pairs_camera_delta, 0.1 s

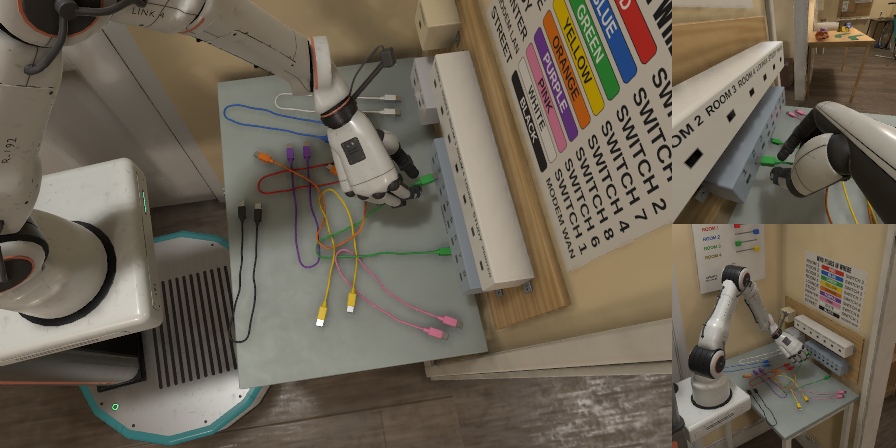R 145 -82 878, 61 18 77, 10 95 -30, 3, tips 21 49 177, 22 84 178, 9 62 105, -14 57 93, -31 55 85. Camera 920, -1 -32 -95

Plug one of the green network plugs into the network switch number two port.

position x=+0 y=+0 z=+0 grip=-3 thumb thumb_x=+0 thumb_y=+6 thumb_z=+0 index index_x=+1 index_y=-6 index_z=+0 middle middle_x=+0 middle_y=+0 middle_z=+0 ring ring_x=+0 ring_y=+0 ring_z=+0 little little_x=+0 little_y=+0 little_z=+0
